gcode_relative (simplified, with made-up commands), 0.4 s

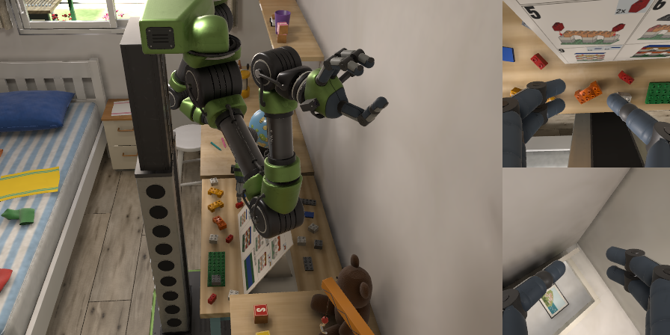R 308 -685 1006, 33 -78 53, -49 34 80, 44, tips 0 -31 146, 12 29 146, -12 29 146. L 174 55 168, -6 2 -100, -17 -99 -1, 44, tips 0 31 145, 12 -30 147, -12 -30 146. Base. Camera 73 -1266 1305, 9 79 -61, 100 -9 2

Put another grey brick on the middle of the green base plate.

T1 G91 G1 X-1.0 Y-0.5 Z0.0 A0.0 B0.0 C0.0 S43.9
T2 G91 G1 X25.1 Y61.8 Z10.0 A-0.5 B1.3 C28.0 S44.7
